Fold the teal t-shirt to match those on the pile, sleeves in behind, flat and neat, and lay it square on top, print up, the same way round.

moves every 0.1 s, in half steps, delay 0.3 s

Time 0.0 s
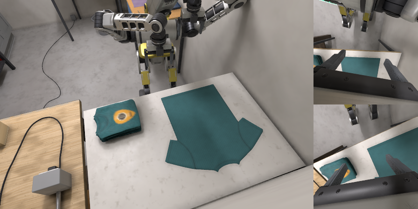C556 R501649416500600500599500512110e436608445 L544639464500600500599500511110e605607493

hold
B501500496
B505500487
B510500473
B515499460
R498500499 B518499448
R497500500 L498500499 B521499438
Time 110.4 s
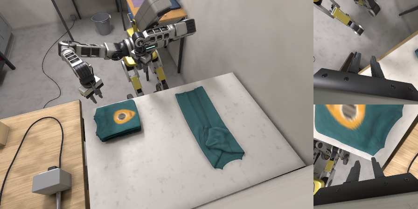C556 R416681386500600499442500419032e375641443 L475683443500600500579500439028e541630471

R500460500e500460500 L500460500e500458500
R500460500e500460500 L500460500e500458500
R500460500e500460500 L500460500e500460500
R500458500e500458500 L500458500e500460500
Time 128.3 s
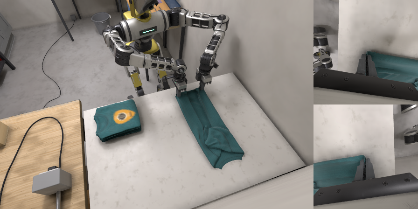C556 R529708411504599488471512595004e458633415 L566708423504599488528487405004e594642494

R488474514496500499500e487472502 L488474514
R486472517e487472502 L487472515498500499500
R486470517496500499500e485472502 L484470515497500497500
R484470518e486474504 L484470515496500499500
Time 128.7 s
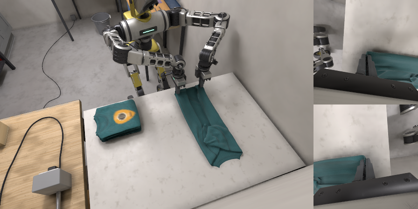C556 R527703413504599486472515595004e456629416 L565703426504599486528485405004e596640497

R484468518496500499500 L486468517496500499500
R484466518 L484466518
R484466515497500500500 L484466518497500500500
R485468514 L487468515
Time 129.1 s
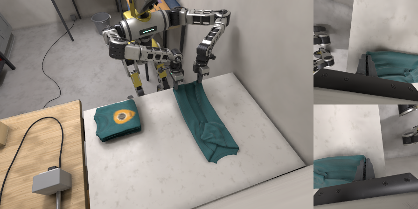C556 R524697417505598483472518594004e452623416 L562697429505598483528482406004e596637500

R490470515498498499500 L488470514498500499500
R491470513498500499500 L490470512
R491472513 L492472512e501482511
R492472512 L494472510e501482511
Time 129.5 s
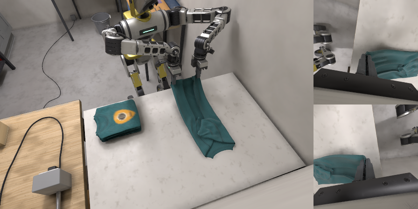C556 R521690421505598481472520594004e449618417 L559690432506598481528481406004e597634502

R494472510 L494472510e499486507
R494472510 L494472510500500500500e499488507
R494474510 L494474510
R494474510 L495472509
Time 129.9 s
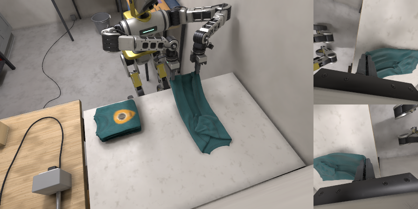C556 R519684423506598481472520594004e447615418 L557683435506598481528480406004e596631504

R495474509 L495474509
R495472509502500501500e493482508 L495474509502500501500
R495474509 L494474510
R495474509 L494474510
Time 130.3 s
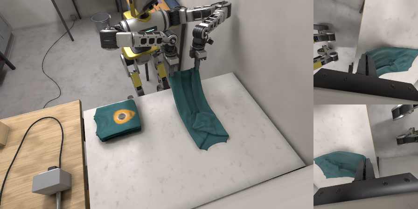C556 R518678426506598481472520594004e446612419 L556678437506598481528480406004e596629505

R495474509 L495474509
R495474509503500500500 L496474507503500500500
R495474509 L496474507
R496476507502500501500 L495474506503500500500
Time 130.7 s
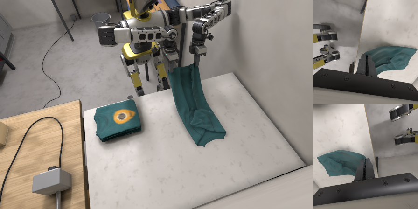C556 R517672427505598481472519594004e444609421 L555672439505598482528481406004e596626506

R496476507502500501500 L496474507502500501500
R496476507503500503500 L496476507503500503500
R496476507 L496476507504500501500
R498476506503498500500 L496476505
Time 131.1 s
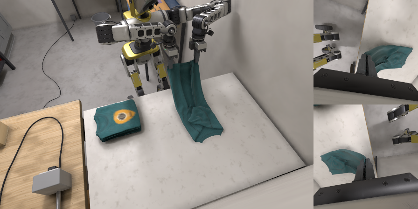C556 R516667429505598483472518594004e443608422 L554666441505598483528482406004e595624506

R498476506504498501500 L498476506503500500500
R496476505504500501500 L498478506504500501500
R498476506504500501500e498488509 L497478503504500501500
R499476504504500501500 L497476503504500501500
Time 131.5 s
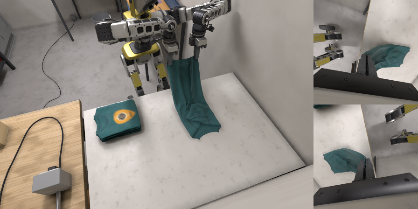C556 R515661431505599485471515594004e443607422 L553661442505599485528485405004e594622505

R499478502504500501500 L499476504506500502500e493484499
R499480502504500501500 L500480503506500502500
R499488502 L500488500
R499496502502500501500
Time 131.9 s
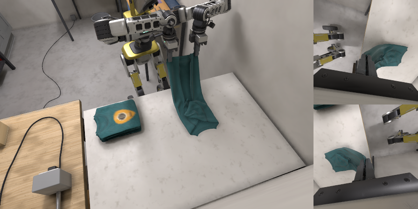C556 R515656432503599489471512595004e442605424 L553656443504599489528488405004e593620505

R500500500
hold
hold
hold
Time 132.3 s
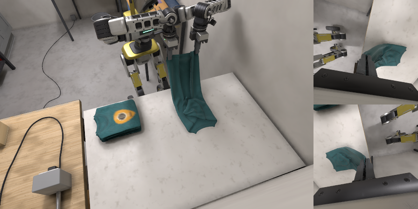C556 R515654432503600491471510595004e442604424 L553654443503600491528490405004e592619504

hold
L502502501
hold
hold
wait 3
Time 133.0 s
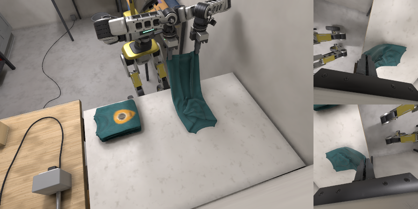C556 R515654432503600491471510595004e443605424 L553654443503600491528490405004e592619505

hold
B504500500
B516500500
B531500500
B544500500
B550500500
B547500501
B536500501
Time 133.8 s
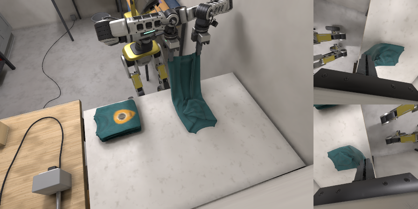C556 R518654424503599490471510595004e447605413 L556654436503599490528490405004e597619494

B519500500
hold
hold
L499498502
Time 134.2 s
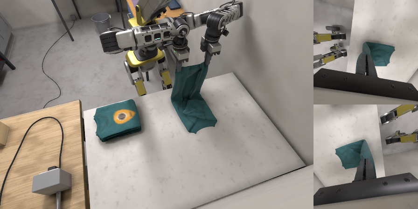C556 R527654407503600491471509595004e454605399 L565655419503600491529491405004e604619480

hold
hold
hold
hold
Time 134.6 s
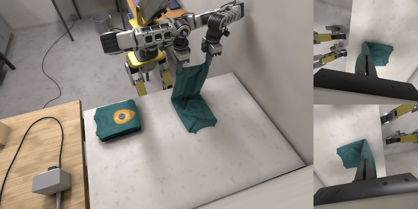C556 R526654408503600491471510595004e454605400 L564654419503600491528490405004e604619480

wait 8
R503510487502498501500 L503510487502498501500
R505520473506498502500 L504520474504498501500
R507526464507498501500 L506524468506498502500
R507524464507498501500 L506524468506498502500
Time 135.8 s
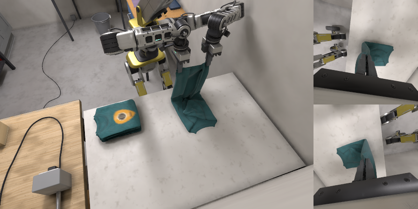C556 R526655407503600491470510595004e454605399 L564655418503600491529490405004e604619480

R508522470504498501500 L506522471506498502500
R508522470504498501500 L506522471504498501500
R506522468504498501500 L505522470504498501500
R506520468504498501500 L505522470504498501500
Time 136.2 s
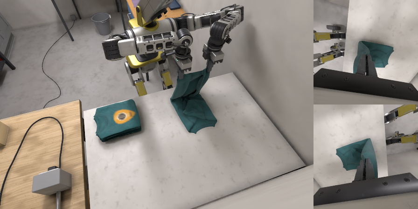C556 R528660399501600496469504595004e455610396 L565660412501600496530496405004e602621474

R509520468503498503500 L506522471504498501500
R509520468e511512496 L508520473504498501500
R508520470503500500500e510510498 L508520473
R508520470503500500500 L506520471502498501500
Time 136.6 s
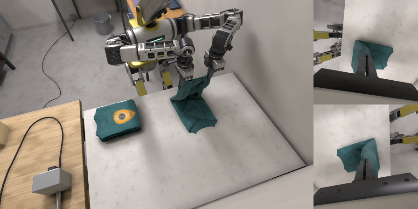C556 R530664393500600499468501595004e457615394 L567665405500600499532499405004e600623468

R508520470 L508518470504498501500
R509518471502498501500 L509516471e486502477
R508516470 L508518473503500500500e486502480
R508516470 L508518473502500501500
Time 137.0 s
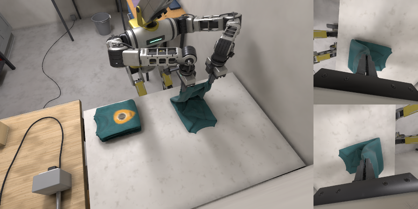C556 R531669386500600501468499595004e460618393 L568669399499600502533502406004e597625463

R506518471 L508518473
R508518473503498500500 L508516473503498500500
R510518474 L507518474504498501500
R508518473 L507520474
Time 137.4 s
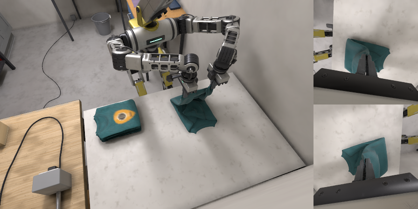C556 R533673380499600501467499594004e462621392 L570673393499600503533504406004e594627459

R507520474 L508520475502500501500
R508520475 L508520475503500500500
R508524475502500501500 L507522477
R505526476 L507526477503498500500
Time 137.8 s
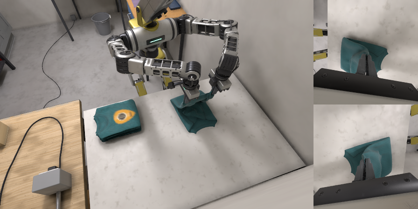C556 R535677374499600503466497594004e465625392 L572677387498600506534506406004e591629454

R507528477502498501500 L507528477503498503500
R507528477 L504530477504500501500
R507530477 L507530477503500500500
R506530478 L507530480503500500500
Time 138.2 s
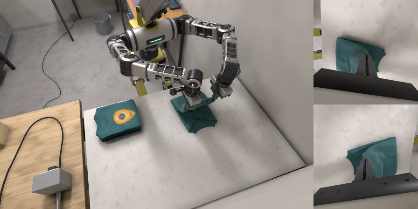C556 R536682369499600504466496594004e469629392 L573682382497600508534509406004e587633449

R506532481 L506530481
R506530481501500498500 L504530483502500501500
R504528483 L504528483
R505526485 L505528485503498500500
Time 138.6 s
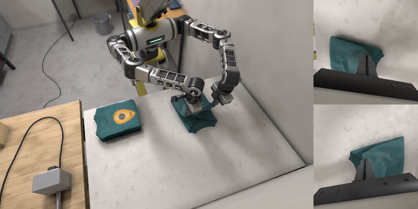C556 R537688364498600504466496594004e473634392 L574688378497599510534511407004e582637444

R505526488e517512504 L505526488
R504524490e516510506 L504524490
R502522491e513512503 L502522491e484510488
R501522490 L502522491502500501500e479510487
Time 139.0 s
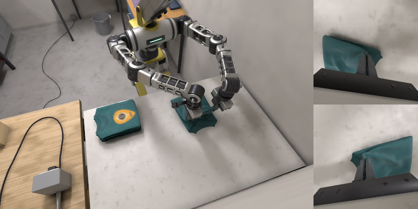C556 R538694361499600505466495594004e476638393 L575694375497599512535512407004e577641440

R502520491 L504520490
R504522493 L502522491
R504522493 L501520493
R501520493 L502520494
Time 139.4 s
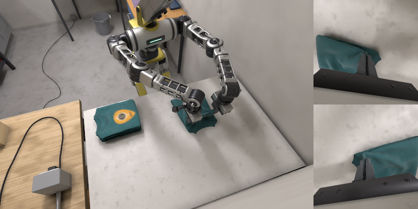C556 R539699359499600505466495594004e478641394 L576699373496599512535513407004e573644438

R501518493 L502520494
R501518496 L501518496503500500500
R501518498 L500516497
R501516498 L500516497
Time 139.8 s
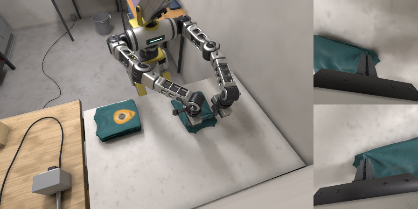C556 R539703357499600505466495594004e480644395 L576704371496599512535513407004e569647436

hold
R500502500502498501500 L500504500
hold
hold
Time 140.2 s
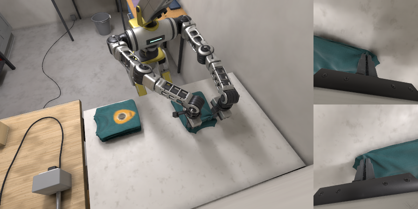C556 R540707357499600505466495594004e481646396 L576707370496599514535514407004e562650433

hold
hold
hold
R499500502
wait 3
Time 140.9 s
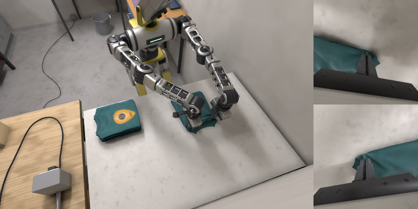C556 R540706357499600505465495593004e482646396 L576707370496599514535514407004e562650433

R501504496497500500510 L503504497496500499510
R502508491496502499518 L504506493491502498518
R504506490496502499500 L505504491491500498500
R503500487496500499512 L501500487491500498512
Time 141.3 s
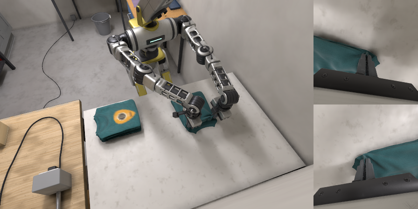C556 R539706357499600505465495594005e481646396 L576707370496599513535514407004e565650434

R505494485496500499500 L503494484489500498500
R505490485496500499508 L507490485487500497508
R503484487493500499500 L506484487488500495500
R502478489491500498500 L502478489490500496500
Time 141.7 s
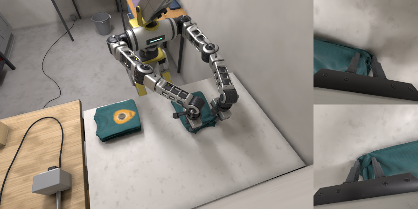C556 R540707354500600502466498594034e483647397 L577707368498600506534507406034e571648436

R502470491493500496500 L501472493491500498500
R501466498494500498500 L501466498491500498500
R498460509493500499500 L499460510491500498500e539466526
R494462522493500499500 L493460520491500498500e546462535
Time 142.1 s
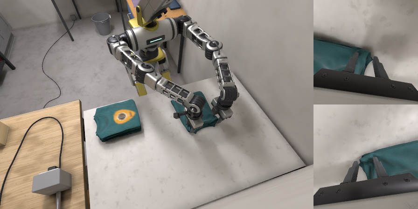C556 R541703352501600497466504594042e482644396 L578703365501600498535498406042e575645439

R491470529494500498500 L488470529491500498500
R488480535494500498500e453462483 L485482535
R487486539e457466489 L484488539496500499500
R483490544497500497500e460470489 L483490544
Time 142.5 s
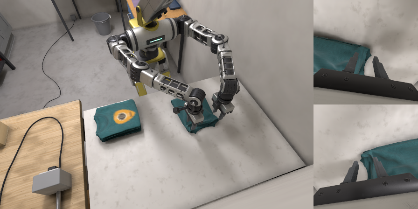C556 R540695355502600491466509594042e474637393 L577695368503600491534491407042e585638446

R483492547e464472493 L483492547497502500500
R482492548497500500500e470476495 L482492548497502500500
R482494551497502500500e471478496 L484494549497500500500
R482496548 L484496549498500499500
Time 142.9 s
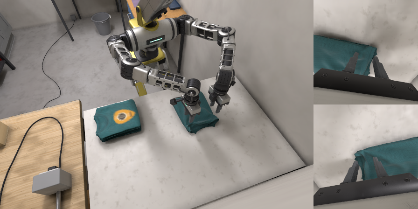C556 R537693363504599488466513593042e465630390 L574693377504599488534487407042e593635454

R483498547498500499500 L483498547498500499500
R485498545 L482500545
R485500545497500500500 L483500544497500500500
R486502544 L485500542
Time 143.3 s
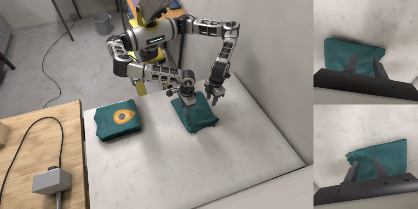C556 R533692374504599486467515593042e460625390 L570691387505599485534485407042e599633462

R486504544498500499500e489484504 L486504541e513492525
R486506541498500499500 L484506539500500500500
R484508539 L484508539498500499500
R487510539 L486510538
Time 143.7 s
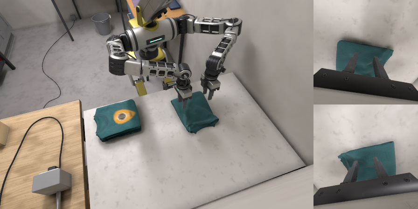C556 R530692383505599484467517593042e457622390 L567692397505598483534483407042e602632468

R487514539500500500500 L486514538
R487516539497500500500 L484516539500500500500
R486516538 L486518538
R487516536 L485516535499500502500
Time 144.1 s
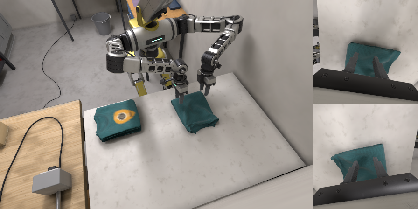C556 R527693392505598483467518593042e456621390 L563693405505598482533482408042e605632472

R492512522e503496503 L492510522
R498504509e503496503 L498504509500500500500
Re499496502
hold
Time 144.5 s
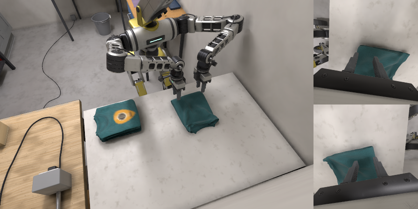C556 R525697400505598481467519592042e456620391 L560697413505598481534481408042e607633475

hold
hold
hold
L499498502
hold
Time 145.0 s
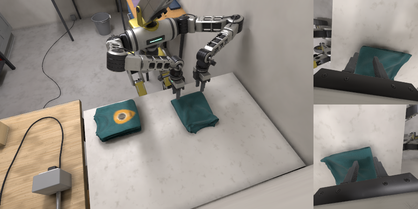C556 R525697400505598482467519592042e456620391 L561697413505598482534481408042e607633475

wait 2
R500516500 L498516499
R500530500 L498532496500502500500e496508489
R500536500 L498538496e496508489
R499532502501500498500 L497532497
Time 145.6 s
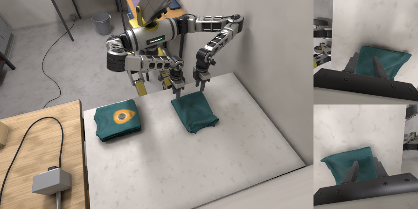C556 R525697400505598482467519592042e456621391 L560697413505598481534481408042e607634475

R497528500 L498528499
R498524499 L498524499500500497500
R500520500 L498520499
R500518500 L498516499
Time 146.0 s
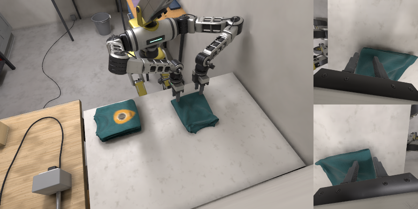C556 R524704400505598482467519593042e458624390 L560704413505598482533481407042e606636473

R500516500 L501516498
R500514500 L500516500
R500512500 L500514500
R498510499 L500510500
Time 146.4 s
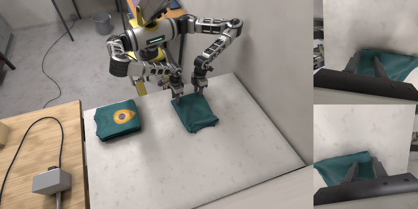C556 R524709400506598482467519593042e458626389 L560708412506598481532480407042e606638472

R498508499 L500508500
R498506499
L500504500
hold
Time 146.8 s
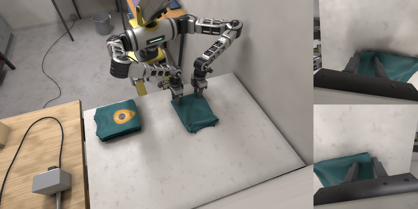C556 R524711400506598482467519593042e459628389 L560711412506598481532480407042e606639471

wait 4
R500502500
L500504500
R500504500 L500506500
hold
hold
R501504498500500500500
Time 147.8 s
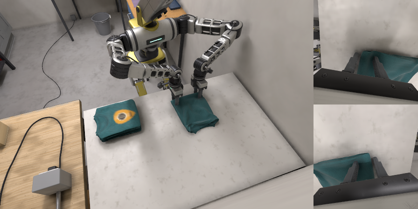C556 R524712400506598482467519592042e459628389 L560711412506598481532480407042e606639471

hold
hold
hold
L498508499
hold
L500506500
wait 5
R500504497500500500496 L500506497502500501496
R501504496 L501506496
R502504494500502500496 L502506494499500502495
R502502494 L502506494499500502496
R501502496500500500495 L502504494500500500495
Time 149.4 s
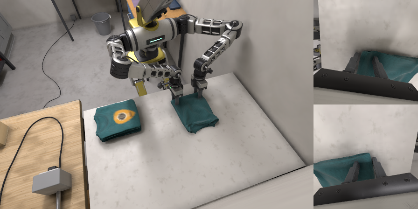C556 R524712400506598482467519592038e459628389 L560712412506598482532481407038e606639471

R501504493 L502506494
R501504493500500500495 L501506496502500501495
L502506494
R501504496502500501496 L502506494500500500495
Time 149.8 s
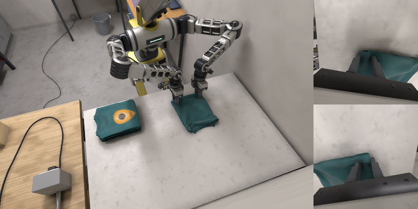C556 R525712399506598482467519592029e459628388 L560712411506598481532480407030e606639471

R502504494 L502506494
R501506493500500500495 L502508494502500501495
R502504491 L502508494
R502504491500500500495 L504508495503500500495
